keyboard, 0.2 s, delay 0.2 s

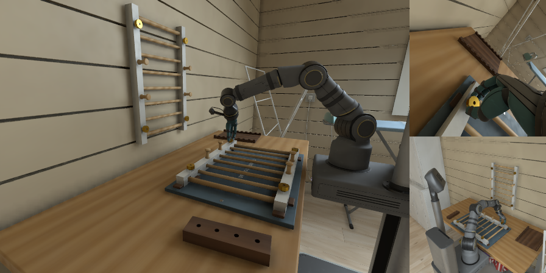R 124 246 930, -8 99 -10, 49 13 86, 19, tips 13 22 105, 20 53 105, 6 54 106. Base. Camera 309, 0 24 97, 100 0 0

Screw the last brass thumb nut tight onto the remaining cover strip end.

> w1 e20 x15
